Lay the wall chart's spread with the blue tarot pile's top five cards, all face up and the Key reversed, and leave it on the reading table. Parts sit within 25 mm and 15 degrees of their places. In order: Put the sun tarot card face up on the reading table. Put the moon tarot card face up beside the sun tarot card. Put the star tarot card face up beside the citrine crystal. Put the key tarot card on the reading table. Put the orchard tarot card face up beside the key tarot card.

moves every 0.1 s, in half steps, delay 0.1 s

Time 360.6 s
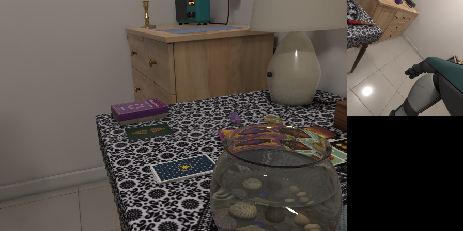C519 R418519282499600500546500411096t515488623i521606624m504606625e363442382

hold
B500500502
B501500508
B503500517
B504500527
R502500501 B505500535
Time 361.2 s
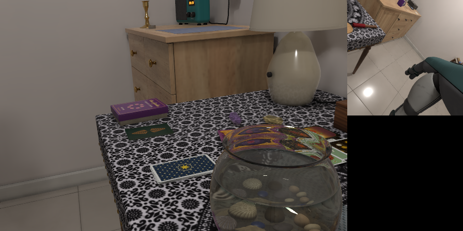C519 R425519287499600500550500414096t515488623i521606624m504606625e366442384

B506500542
R502500501 B508500549
B509500557
B510501563
B510501568
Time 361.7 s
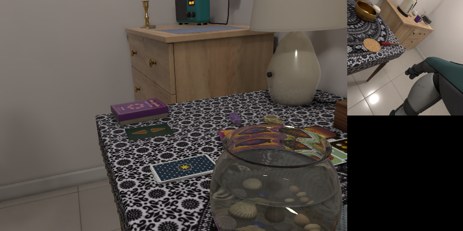C519 R453519309499600500566500425096t515488623i521606624m504606625e376442393

B511501572
R502500501 B512501576
B512501579
B512501581
B512501582
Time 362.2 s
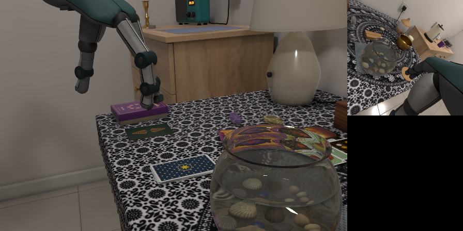C519 R485519351500600499585500447096t515488623i521606624m504606625e387442409

B513501582
B513501582
B512501581
R499498502 B512501579
B512501575
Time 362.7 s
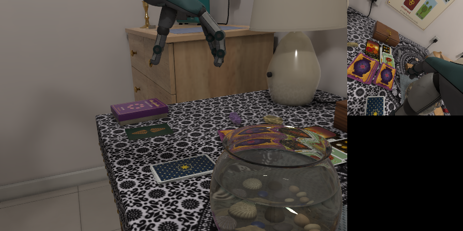C519 R505519403500600499597500475096t515488623i521606624m504606625e394442428

B511501571
B510501566
B509501560
R500500500 B508501554
B507501547
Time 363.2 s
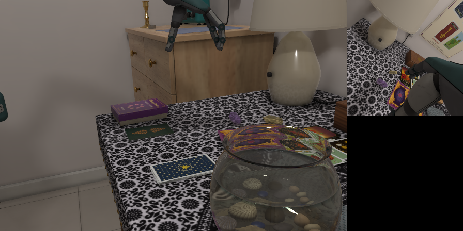C519 R508519446500600499600500499096t515488623i521606624m504606625e394442445

B506501539
R501500498 B505501531
B503501524
B502500515
R500500497 B501500507
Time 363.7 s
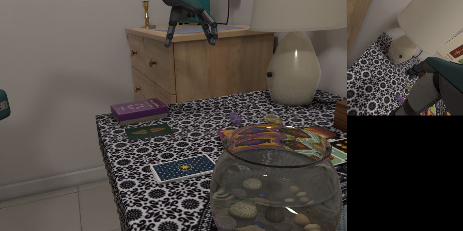C519 R507519466500600499600500510096t515488623i521606624m504606625e394442452

B495500505
R500500500 B484500510
B472500519
R497498500 B461499529
B451499536
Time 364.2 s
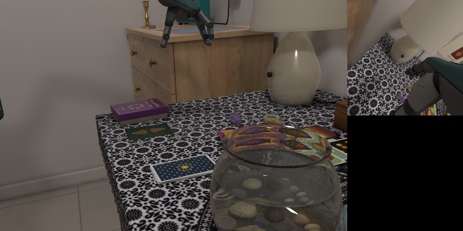C519 R502519463500600499599500515096t515488623i521606624m504606625e390442444

B443498540
B438498543
B435497545
B435497546
B437497544
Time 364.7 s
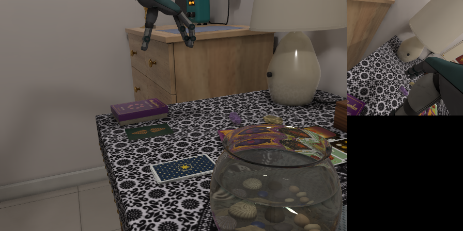C519 R489519455500600499595500530096t515488623i521606624m504606625e382442418

B441497540
B446498535
B455498528
B466499522
B478499515
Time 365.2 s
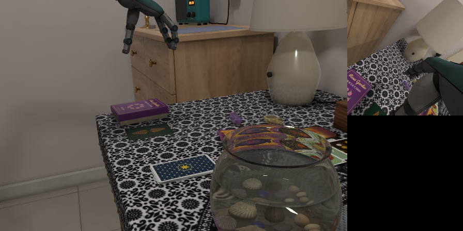C519 R480519446500600499591500542096t515488623i521606624m504606625e378442396

R502500501 B489499506
B496499496
B497499485
B493500474
R501500496 B490500462
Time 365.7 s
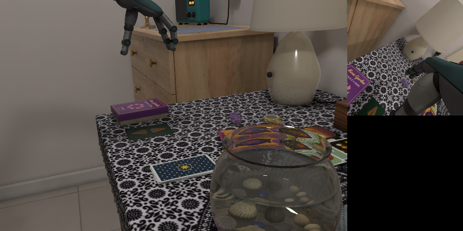C519 R483519438500600499592500539096t515488623i521606624m504606625e379442391

B487500452
R500500500 B485500443
B482500436
B480501428
R501500498 B479501423
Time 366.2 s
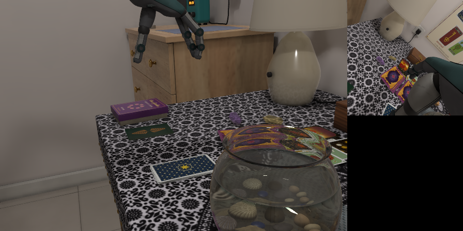C519 R496519397500600499598500519096t515488623i521606624m504606625e384442374

R501500498 B478501420
B477501419
B477501418
B478501419
B480501424
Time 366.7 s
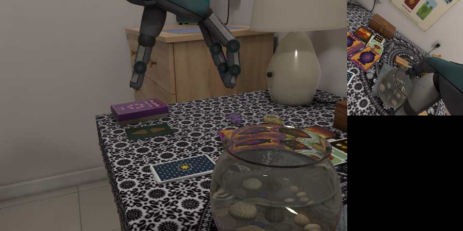C519 R499519339500600499599500490096t515488623i521606624m504606625e385442349

B481501429
B483501436
B485501446
R499500502 B488501456
R499500502 B491501468
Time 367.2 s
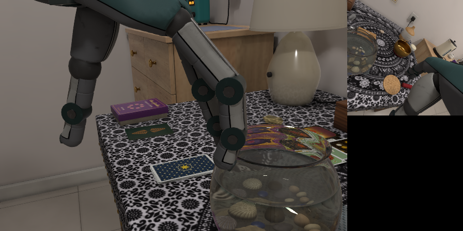C519 R490519297500600499595500468096t515488623i521606624m504606625e381442331

B494500480
R502500501 B497500492
R500500503
hold
hold
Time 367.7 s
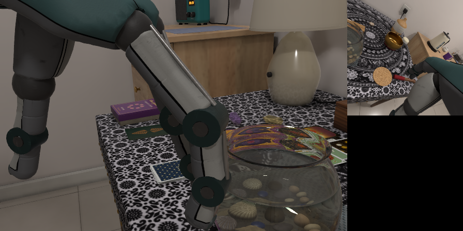C519 R488519290500600499594500465096t515488623i521606624m504606625e380442328

hold
R504500529502496501500t500504501i500496501m500495500 B500500500
R508500562502492501500t500512501i500488501m500488500
R513500593503488503500t500511501i500486501m500488500
R517502614505484504500t500513500i500488500m500488500
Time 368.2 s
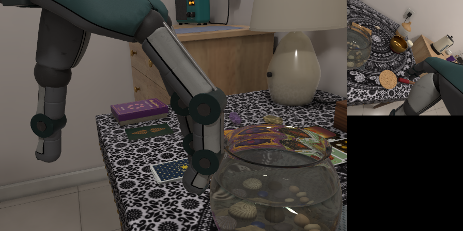C519 R489519302499600501595501470083t515498625i521594626m504596625e380441331

R519504626505482504500t500511500i500489500m500488500
R519504629505482504500t500512500i500489500m500488500
R520506632505482504500t500513500i500489500m500488500
R520510632505482504500t500511500i500489500m500488500
R520514632505482504500t500510500i500488500m500488500
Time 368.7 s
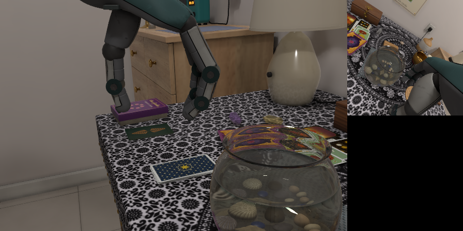C519 R494521335495600504599506487048t515515624i521578626m504578625e383442340

R519518629503482505500t500509500i500492500m500489500
R519526629503482505500t500509500i500494500m500495500
R519536626505484504500t500503500i500496500m500496500
R517550619505486504500t500503500
R515564609502486504500t500505499i500495499m500497499
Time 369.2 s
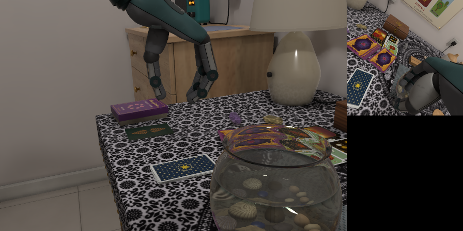C519 R498529367489599506599511503028t515524625i521567626m504568625e392448349

R511574586503488503500t500501500i500499500m500499500
R508578559502494501500t500501500i500501500
R504568532
R503554515501498498500
R500530506
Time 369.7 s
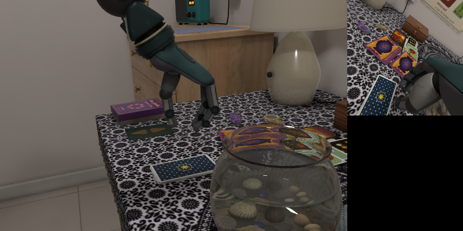C519 R500547381487599506599513509026t515527624i521567626m504567625e400456355

R499510502
R498500499500500500500
R500498500
hold
R500502503500502500500
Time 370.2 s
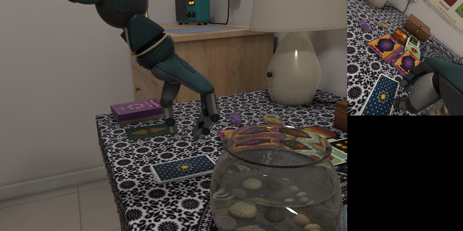C519 R500549382487599506599512510026t515527624i521567626m504567625e400456355

R508514512504508501500
R518528525509514502500
R524544536513518503500
R524552536513520503500
R519548527512516502500
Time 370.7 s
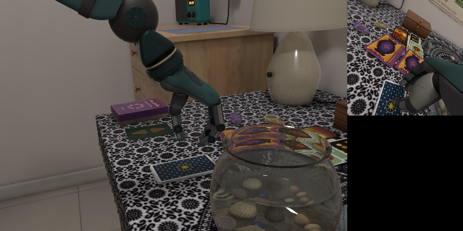C519 R505557389486598516599515498026t515527624i521567626m504567625e406463359

R513538519507510501500
R505520510
R500508503501502498500
R500500500
hold
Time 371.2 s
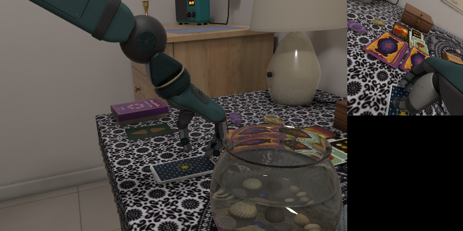C519 R506563391487597520599515494026t515527624i521567626m504567625e409467360

hold
R500502500
R500506500
R500508500
R500508500
R500508500
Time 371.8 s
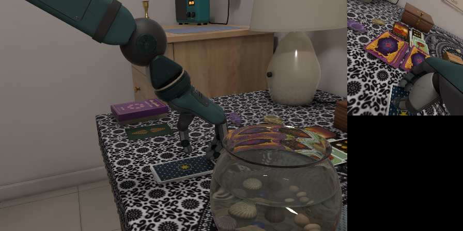C519 R506564391487597520599515494026t515527624i521567626m504567625e409468360

R500508500
R500508500
R498508499
R498510499m500501500
R499512502
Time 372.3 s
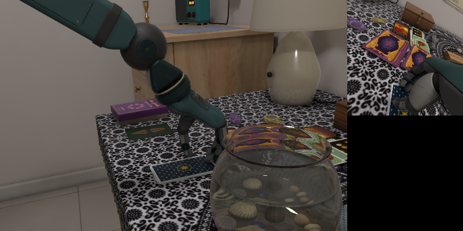C519 R507566391487597520599514494025t515527624i521567626m504565624e410468360

R499514502m500503501
R499500502
Rm500505503
Rm499505503
Rm499505502
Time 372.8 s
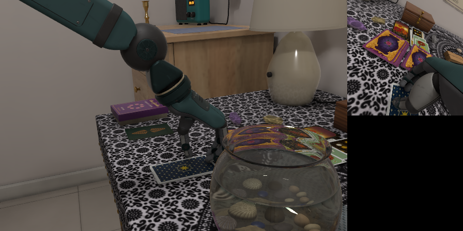C519 R507565391487597520599515494025t515527624i521567625m504566625e409468360

R500502500
hold
R497502503
R495498509m500504502
R491498508499498502500
R486500501
R483502496
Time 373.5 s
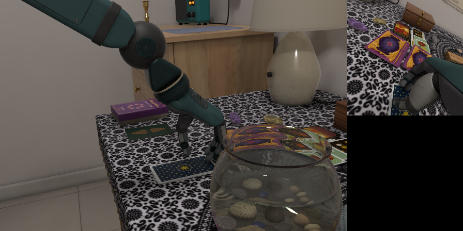C519 R505565392486597519599515495027t515527624i521567625m504570626e408467360

R481502494m501500500
R481502494502502501500
R481502494
R483502496m500499500
R483502496
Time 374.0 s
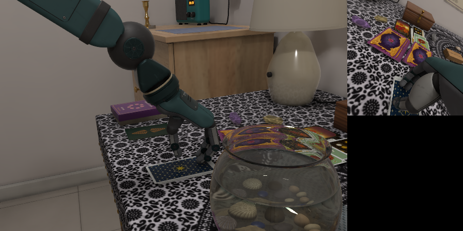C519 R500565390486597520599515494027t515527624i521567625m505569626e406463359

R483502496m499499500
R482500493m499500500
R482500493
R484500494500500500500
R483500496
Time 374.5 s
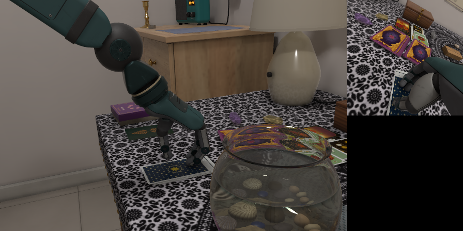C519 R496565388486597520599515494026t515527624i521567625m504568626e403460358

R481502494
R482500493m500500499
R482500493
R483500496
R483500496
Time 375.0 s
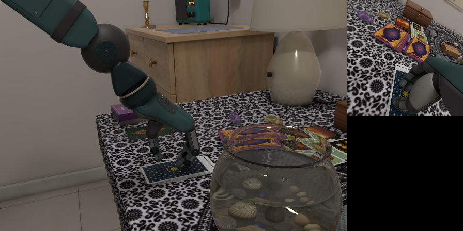C519 R491565387486597520599515494026t515527624i521567625m504567625e401457358

R484500494m500500501
R482500493
R490496497
R503490500
R520486507
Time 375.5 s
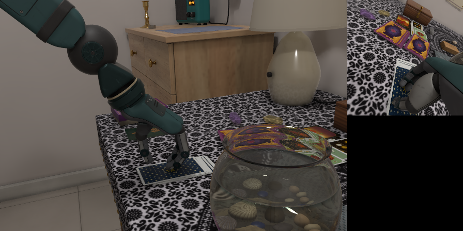C519 R487564386486597520599515494026t515527624i521567625m504567626e399455357

R537486513
R544490516
R545496517
R538498514
R531500510
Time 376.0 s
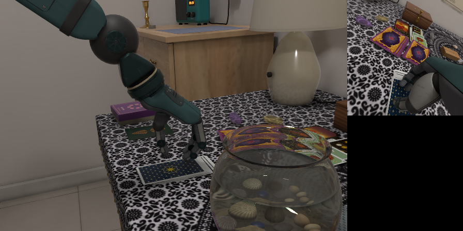C519 R498562389486597520599516494026t515527624i521567625m504567626e404461359

R520500507
hold
hold
hold
R494506500
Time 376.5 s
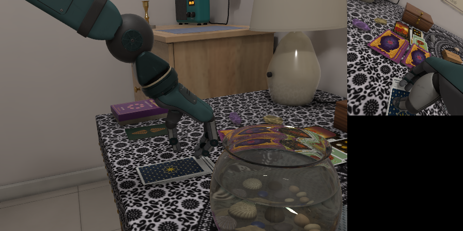C519 R501562390486597520599515494026t515527624i521567625m504567626e405463359

R489510501
R492512501
R497510500
R500508500
R498504499
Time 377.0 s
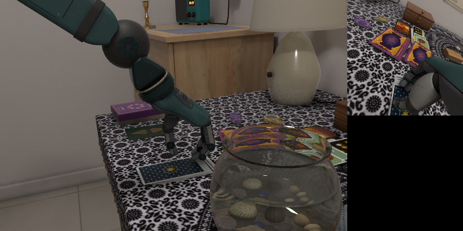C519 R500564391486597520599515494026t515527624i521567625m504567626e405463359

R491502498
R485502496
R481500494
R482500493
R484500494
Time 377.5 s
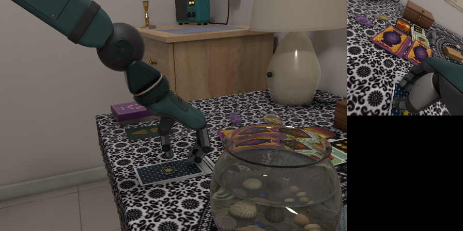C519 R496565389486597520599515494026t515527624i521567625m504567626e404460359

R483500496
R481500494
R481500494
R484500494
R483500496
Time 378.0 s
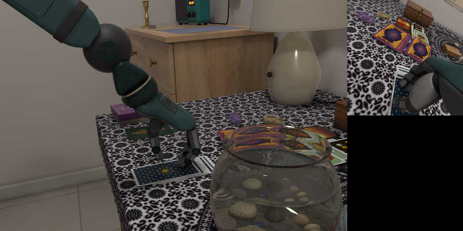C519 R492565388486597520599515494026t515527624i521567625m504567626e401457358

R483500496
R481500494
R482500493
R482502493
R484500494
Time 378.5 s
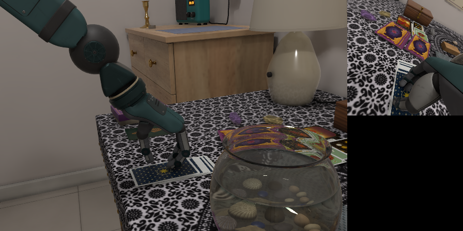C519 R487565386486597520599515494026t515527624i521567625m504567625e398455357

R483500496
R483500496
R481502494
R481500494
R485500496
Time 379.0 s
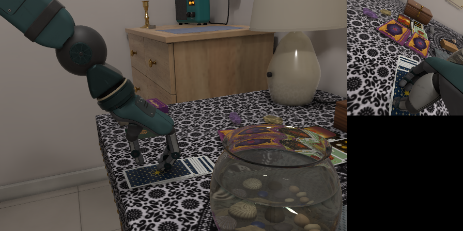C519 R482565385487597520599515494026t515527624i521567625m504567625e395452356

R496494499
R510486503
R529484509
R542488515
R545494515
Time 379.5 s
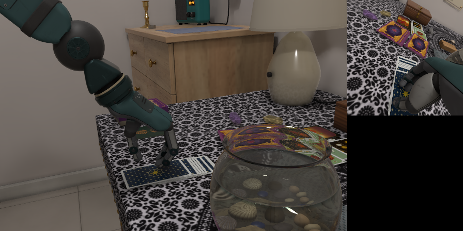C519 R485562386486597520599515494026t515527624i521567625m504567626e397453357

R544496513
R535498511
R526500509
R515500504
hold
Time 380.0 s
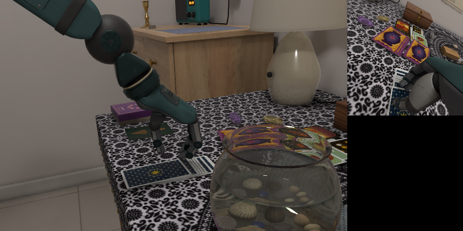C519 R494562389486597520599516494026t515527624i521567625m504567626e402458358

hold
hold
R509504502
R515510504
R513514503
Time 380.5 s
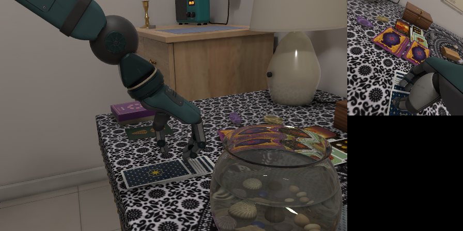C519 R496563389486597520599515494026t515527624i521567625m504567626e403460359

R504512501
R500510500
R498506499
R491504498
R484502494
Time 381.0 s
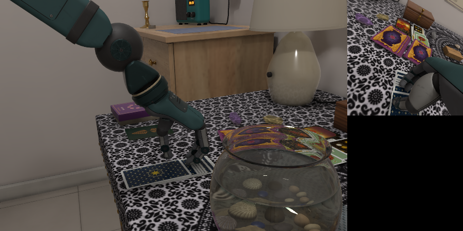C519 R496565389486597520599515494026t515527624i521567625m504567625e404461359

R481500494
R485502496
R488502495
R488500495
R487500497
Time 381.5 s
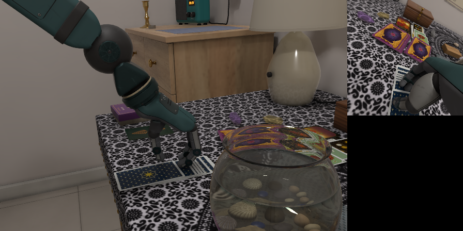C519 R492565388486597520599515494026t515527624i521567625m504567625e402458358

R487500497
R487500497m501501500
R490502497
R488502495
R488500495
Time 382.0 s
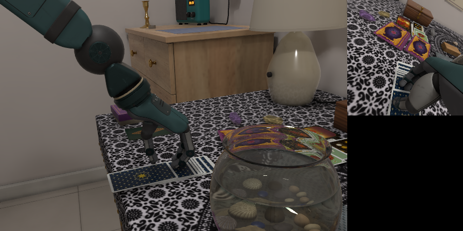C519 R489565387486597520599515494026t515527624i521567625m505567625e400456358

R487500497
R487500497m499500500
R487500497
R490500497
R502498501
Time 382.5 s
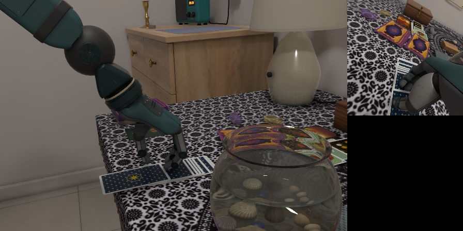C519 R486565386486597520599515494026t515527624i521567625m504568625e398454357

R512494505
R516490506
R515484504
R506478502
R496474499
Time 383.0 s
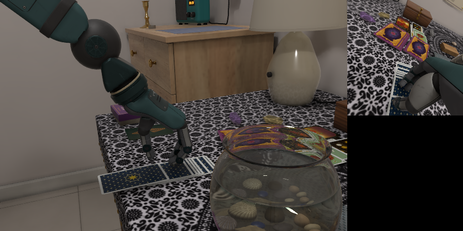C519 R489562387486597520599515494026t515527624i521567625m504568625e398455357

R484476494
R477482491
R484488494
hold
hold
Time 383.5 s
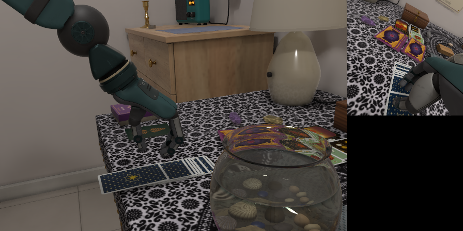C519 R485558385487597520599515494026t515527624i521567625m504568625e394451356

hold
R476496488499494489500
R451494474496488473500
R432494466495484459500
R426500464493482450500
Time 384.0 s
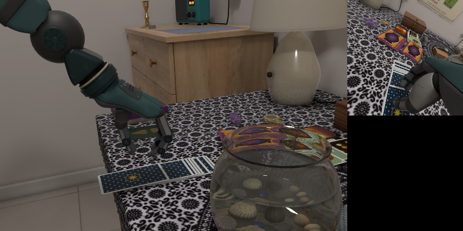C519 R477557381503598517600497501026t515527624i521567625m504568625e386444353

R428506468492484444500
R437512473494488442500
R447520479495492444500
R455526483497494442500
R463532487499496442500
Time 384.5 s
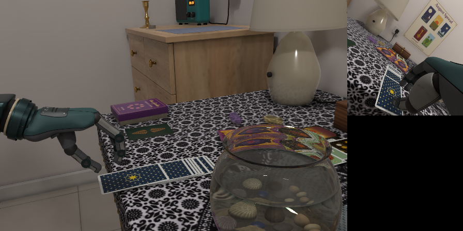C519 R463559373551585515584447513026t515527624i521567625m504568625e388446353

R475540492501498443500
R491544498502498452500
R506542502503500463500
R513526506502500479500
R519512508t500505500i500495500m500495500
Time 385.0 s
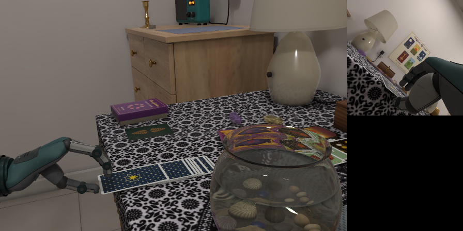C519 R462567373578560517558420513026t515527624i521567625m504568625e411470358

R519502508501500498500
R515502504t500505500i500494500m500495500
R507502504500500500500t500504500i500494500m500495500
R502500501t500504500i500494500m500495500
Rt500504500i500494500m500495500
